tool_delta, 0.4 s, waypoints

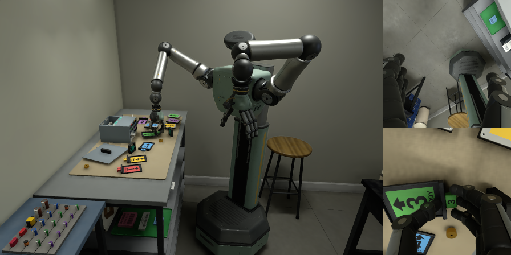R -215 676 1543, 2 100 1, 96 -2 28, 21, tips 0 -17 144, 23 13 144, 0 22 147, -23 12 144. L 189 388 926, 0 100 0, -66 0 75, 126, tips 0 76 145, 23 -74 147, 0 -74 147, -23 -74 147. Base. Camera 718, 1 39 92, 100 -2 0

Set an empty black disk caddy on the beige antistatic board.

R501498502498500499486t500508497i500499500m500485495r500499500 L500501500500500500500 B500500500
